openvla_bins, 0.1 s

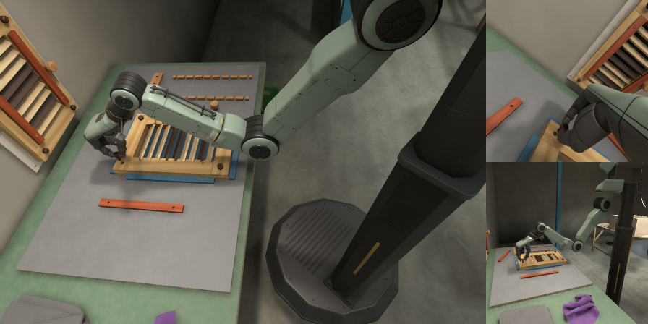R -381 -27 869, 4 57 82, -99 -8 10, 4, tips 20 38 149, 21 70 150, 8 54 76, -14 52 67. Base. Camera 746, -10 -58 -81

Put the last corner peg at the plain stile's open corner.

128 129 130 128 129 127 0 128 128 128 128 128 128 128 128 128 128 128 128 128 128 128
